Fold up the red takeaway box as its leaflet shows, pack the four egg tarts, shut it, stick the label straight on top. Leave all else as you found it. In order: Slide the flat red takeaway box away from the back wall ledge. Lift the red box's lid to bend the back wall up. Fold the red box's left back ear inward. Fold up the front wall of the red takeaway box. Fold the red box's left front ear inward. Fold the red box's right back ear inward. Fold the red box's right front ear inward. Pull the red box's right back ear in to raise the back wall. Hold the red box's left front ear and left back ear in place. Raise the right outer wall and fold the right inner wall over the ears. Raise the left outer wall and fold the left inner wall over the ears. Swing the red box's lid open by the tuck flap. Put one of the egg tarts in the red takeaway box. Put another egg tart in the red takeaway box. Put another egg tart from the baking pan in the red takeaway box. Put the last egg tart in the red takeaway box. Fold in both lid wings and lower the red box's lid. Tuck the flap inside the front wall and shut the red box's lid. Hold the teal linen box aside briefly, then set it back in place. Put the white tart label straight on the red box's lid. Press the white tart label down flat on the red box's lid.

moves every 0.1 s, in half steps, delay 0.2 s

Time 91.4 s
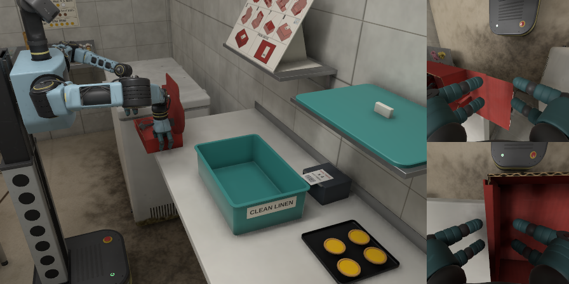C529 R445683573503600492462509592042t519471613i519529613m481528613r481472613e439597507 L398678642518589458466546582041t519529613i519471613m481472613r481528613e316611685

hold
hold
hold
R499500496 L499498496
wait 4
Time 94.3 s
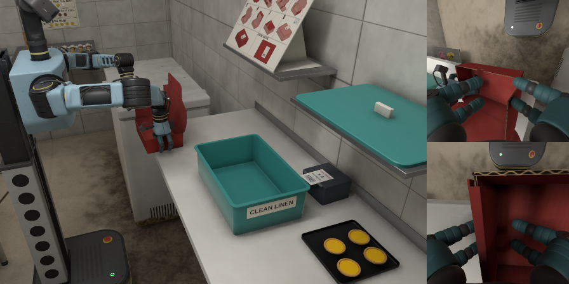C529 R445686574503600493461507592040t519471613i519528613m481528613r481472613e439598509 L409657610518589458465545582041t519529613i519471613m481472613r481529613e343622682

L466528611477500492500
Ri500508503 L473536625470500488500
L480538629468500486500
L482542630470498486500
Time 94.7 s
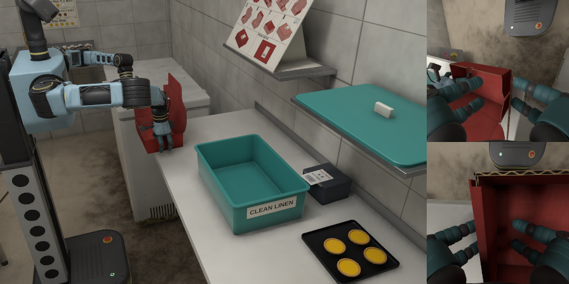C529 R445686574503600493461507592041t519471613i519528613m481528613r481472613e439598509 L404661624520584450468554578041t519529613i519471613m481472613r481529613e325615685

L478540622474498487500
L482530590
Rm500507503 L489516553
Ri500508503
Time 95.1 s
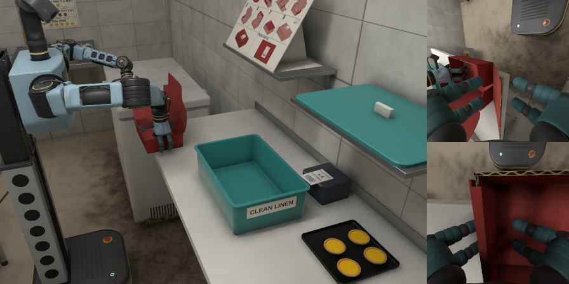C529 R445686574503600493461507592041t519471613i519528613m481528613r481472613e439598509 L401666643526574438471567568041t519529613i519471613m481472613r481529613e314607685

hold
Ri500509503m500508503 L498502500500500500500
hold
R498510500
hold
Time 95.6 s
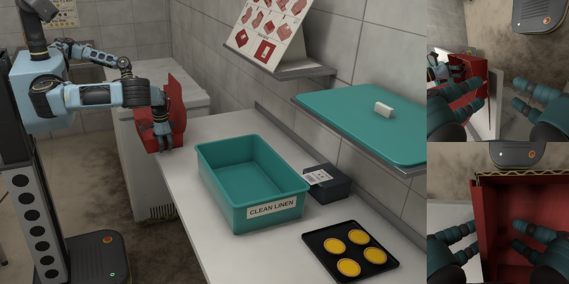C529 R445686574503600493461507592041t519471613i519528613m481529613r481472613e439598509 L401667645526573437472568568041t519529613i519471613m481472613r481529613e313607685

hold
Ri500509504
L500500500
L502500500
hold
Rm500508504
hold
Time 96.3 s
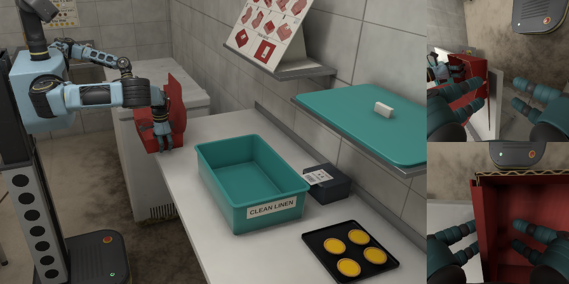C529 R445686574503600493461507592041t519471613i519529613m481529613r481472613e439598509 L401667645526573437472568567041t519529613i519471613m481472613r481529613e313607685

hold
L497510505498500500500
L496522509497500497500
L496538507495500497500
L502548500
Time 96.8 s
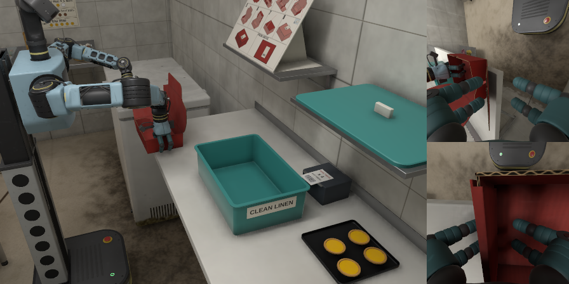C529 R445686574503600493461507592041t519471613i519529613m481529613r481472613e439598509 L400669646527573437472569567041t519529613i519471613m481472613r481529613e313607685

L511540490496500499500
L521520481
L532496471
Rm500507503 L540478463
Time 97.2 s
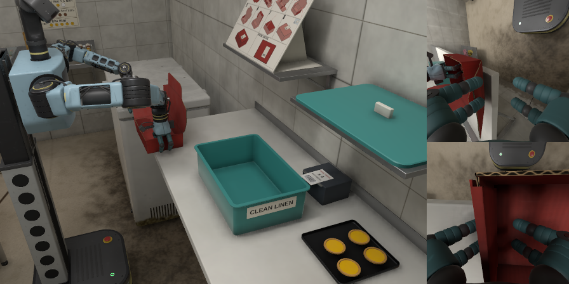C529 R445686574503600493461507592042t519471613i519529613m481529613r481472613e439598509 L401675645527571435473571565041t519529613i519471613m481472613r481529613e315610685

Ri500508503 L546470458
L551468453e541524502
Rm500506503 L559468447
L568470441
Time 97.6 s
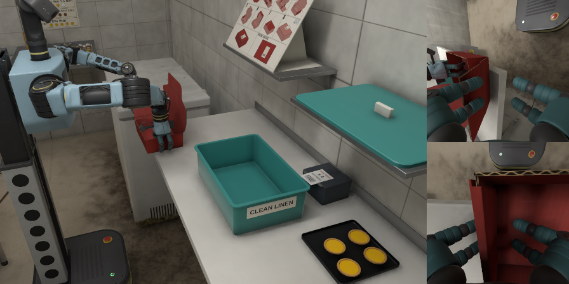C529 R445686574503600493461507592042t519471613i519529613m481529613r481472613e439598509 L408671640527571435473571565041t519529613i519471613m481472613r481529613e320615685

L573478440
L573486440
Ri500507503 L558496440502500500500
Rm500506502 L544502441504500501500
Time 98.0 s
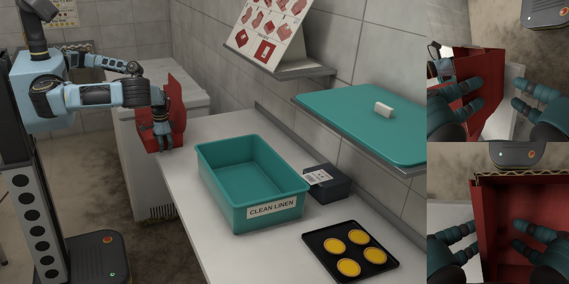C529 R445686574503600493461507592042t519471613i519529613m481529613r481472613e439598509 L419668631527571435473571565041t519529613i519471613m481472613r481529613e331621684

L530510444510498502500
L523518448514498503500
Ri500507502 L517526455519500507500
Rm500505502 L513536464524500510500m500499501
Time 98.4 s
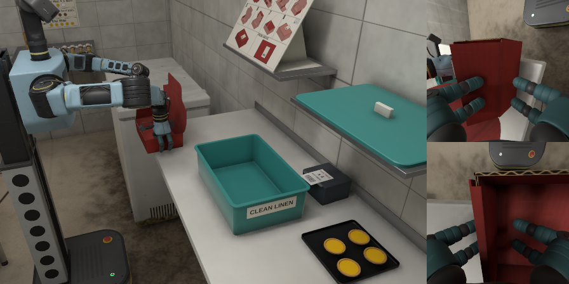C529 R445686574503600493461507592042t519471613i519529613m481529613r481472613e439598509 L425669622526574438472568568041t519529613i519472612m481472612r481529613e339624682

L510540476530500512500m500498501
L505538487534500513500i500499501
L501530494532500512500i500499500
L500520498528500511500
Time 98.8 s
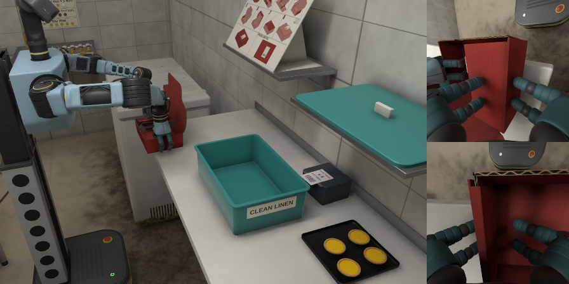C529 R445686574503600493461507592042t519471613i519529613m481529613r481472613e439598509 L427675618521583448468556577041t519529613i519472613m481471613r481529613e347626680

L500512500m500500499
L500506500511500505500m500501500
Lm500501500
Li500499501m500499500
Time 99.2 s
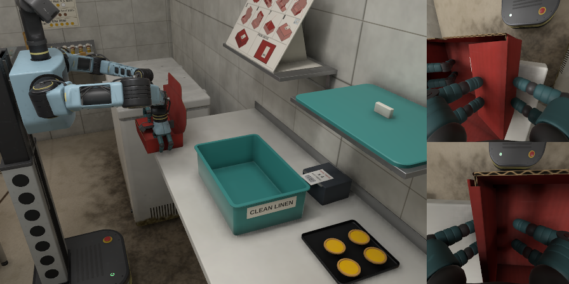C529 R445686574503600493461507592042t519471613i519529613m481529613r481472613e439598509 L427677618517589459466545583041t519529613i519472613m481471613r481528613e351626679

hold
hold
L500504500510500502500t500497497m500500501r500497497
L500508502519500507500m500501500
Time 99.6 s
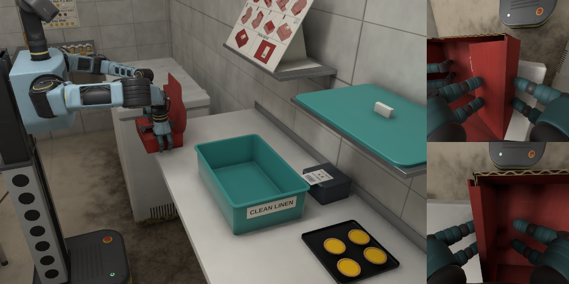C529 R445686574503600493461507592042t519471613i519529613m481529613r481472613e439598509 L427677619517590459466544583042t519529613i519471613m481471613r481528613e351626678

L500512502526498511500m500501500
L497512503528498511500t500497499m500500499r500497499
L497512503526500511500t500496499r500496499
L497512505524500510500m500499500
